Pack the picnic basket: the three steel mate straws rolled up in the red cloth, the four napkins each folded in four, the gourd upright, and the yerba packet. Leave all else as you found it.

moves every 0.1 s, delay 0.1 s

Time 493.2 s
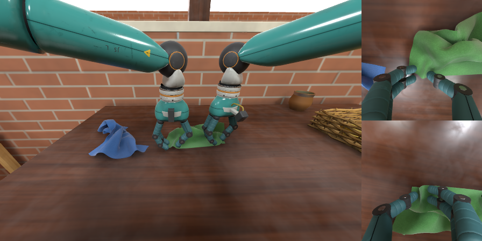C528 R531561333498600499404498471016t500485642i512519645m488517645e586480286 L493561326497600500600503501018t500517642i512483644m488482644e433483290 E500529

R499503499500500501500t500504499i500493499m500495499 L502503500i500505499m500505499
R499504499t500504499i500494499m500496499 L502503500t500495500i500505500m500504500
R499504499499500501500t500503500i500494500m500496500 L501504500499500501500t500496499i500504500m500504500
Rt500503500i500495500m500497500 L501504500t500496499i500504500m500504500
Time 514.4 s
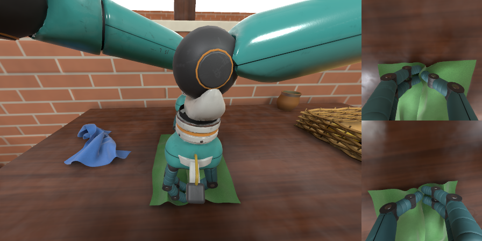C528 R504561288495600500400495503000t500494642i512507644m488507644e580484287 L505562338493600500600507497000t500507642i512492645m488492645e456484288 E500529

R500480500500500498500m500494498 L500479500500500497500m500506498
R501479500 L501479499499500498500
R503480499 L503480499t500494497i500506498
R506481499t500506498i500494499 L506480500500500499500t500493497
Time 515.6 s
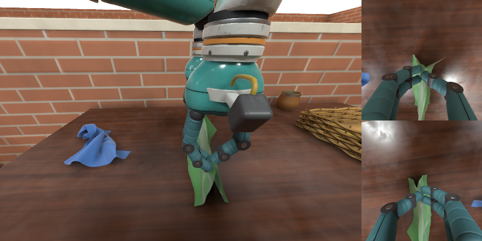C528 R513537288499600500400499503000t500494643i512506645m488506646e588468286 L514537337499600500600501497000t500507643i512493645m488493646e458471290 E500529

R516488499 L517488500
R514491499499500499500 L514491499i500507497m500507497
R510494500 L510494499t500492496
R505498500 L505498500
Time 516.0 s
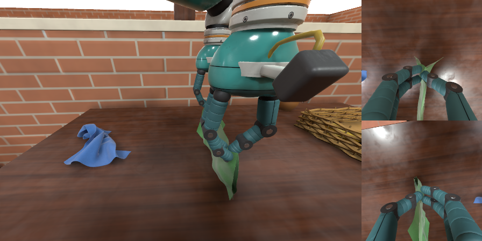C528 R520531288500600500400500503000t500494643i512506645m488506646e594464283 L521531337500600500600500497000t500506643i512493645m488493646e466468288 E500529

R501500500
hold
hold
hold
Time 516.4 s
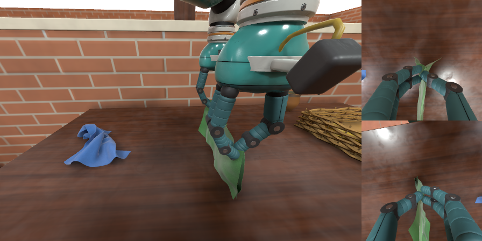C528 R521531288500600500400500503000t500494643i512506645m488506646e596464283 L523531337500600500600500497000t500506643i512493645m488493645e468468287 E500529

hold
hold
hold
hold
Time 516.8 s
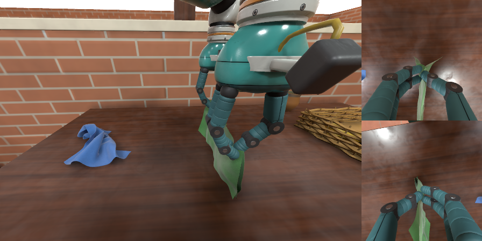C528 R521531288500600500400500503000t500494643i512506645m488506646e596464283 L522531337500600500600500497000t500506643i512493645m488493645e468468287 E500529

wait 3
L499501501500500499500
R497503500 L496503501
R492507501501500499500 L492506500500500499500
R487510501501500498500e482502508 L487510500500500498500
R484512501500500497500 L483512501500500497500
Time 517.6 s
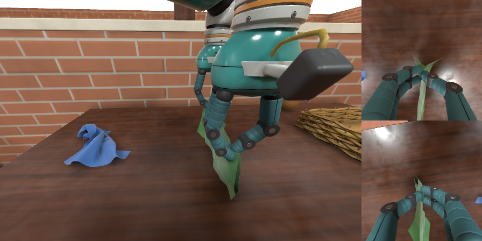C528 R520532288501600500400501503000t500494643i512506645m488506646e594465284 L521532337501600500600499497000t500506643i512493645m488493645e464469288 E500529

R481513501500500496500 L482513501500500496500
R481512500500500496500 L481512500500500495500
R481510500500500495500 L481510500500500495500
R480510500500500495500 L480510501499500495500
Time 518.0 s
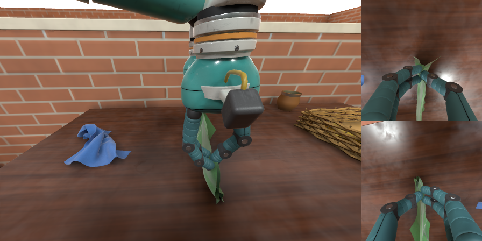C528 R512537288506600500400506503000t500494643i512506645m488506646e583467288 L513538338507600500600493497000t500506643i512493645m488493645e452472291 E500529

R480511500500500495500 L480511501499500494500
R480511501500500495500 L481511500500500494500
R481512501500500494500 L481511500500500494500
R481512500500500494500 L481512501500500494500
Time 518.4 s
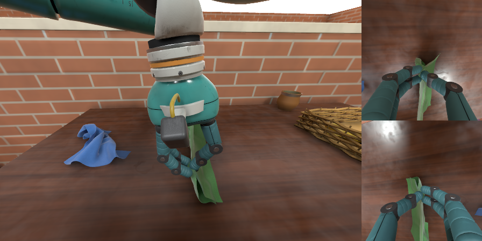C528 R503542288514599500401514503000t500494643i512506645m488506646e569470291 L505542338515599500599485497000t500506643i512493645m488493645e438476291 E500529

R481512500500500494500 L481513501499500494500m500507497
R482513501500500494500 L482513500499500493500
R482514500500500494500 L482514500500500493500
R482513500500500494500 L482514501500500494500
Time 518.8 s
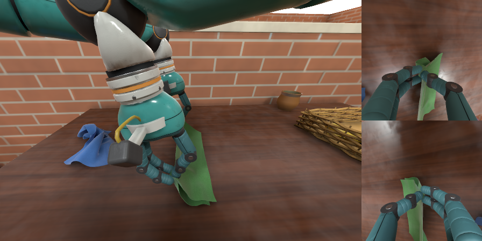C528 R496548289524597500403524503000t500494643i512506645m488506646e554473291 L497548338524597499597476498000t500506643i512493645m488493645e427481289 E500529

R482513501500500494500 L482513501500500494500
R482514501500500494500 L482514501500500493500
R483514500500500494500 L483514501500500493500
R484514500500500494500 L484514501500500494500
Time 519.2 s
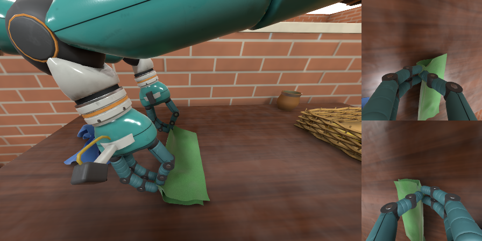C528 R488554289533594499406533503000t500494643i512506645m488506646e540478288 L489554338534594499594466498000t500506643i512493645m488493645e418486286 E500529

R487511500501500495500 L487511500500500495500
R490508500501500497500 L491508500
R495504500 L495504500500500499500
hold
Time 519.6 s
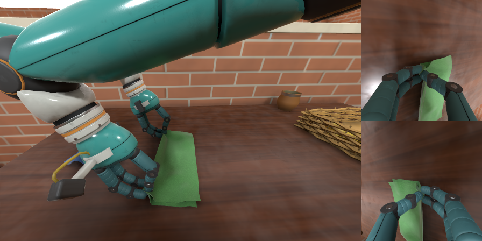C528 R482558289541591499409541503000t500494643i512506645m488506646e529481284 L483559338541591499591459498000t500506643i512493645m488493645e413491283 E500529

hold
L500500500
Rt500508497 Li500507498
R500500500499500501500t500505498i500496498m500495498 L500500500500501501500t500495498i500504499m500505498
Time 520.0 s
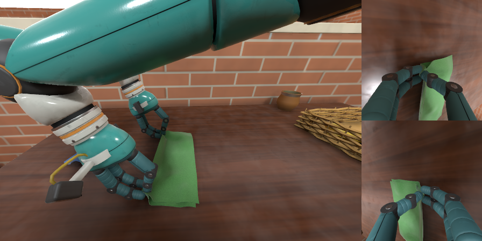C528 R482559289541591500409541503000t500494643i512506645m488506646e529482284 L483559338541591499591459498000t500506643i512493645m488493645e412491282 E500529

R499500500499500503500t500497501i500503501m500502500 L499500500500501503500t500503501i500498501m500498500
R498500500500499505500t500492502i500507501m500507501 L499500500500500505500t500508502i500494501m500494501
R497500500500499506500t500491502i500507501m500507501 L497500500500500506500t500509502i500493501m500493501
R497500501500500506500t500490502i500509501m500509501 L497499500500500506500t500510501i500491501m500491501
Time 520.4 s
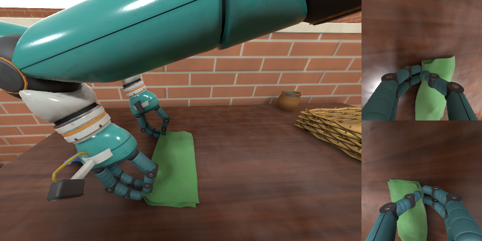C528 R481559289536593499407536502004t500489645i512510646m488510646e531482285 L482559338536593499593464497004t500511645i512490646m488490646e413490283 E500529

R496499501500500506500t500495500i500505500m500505500e508496504 L496499501500500507500t500505501i500495501m500496501
R496499500500500506500t500494500i500507500m500506500 L496499500500500507500t500506500i500493500m500494500
R495499500500500506500t500497500i500504500 L495499500500500506500i500496500
R494498500500500507500t500495500i500505500m500505500 L494498500500500506500t500505500i500495500m500495500
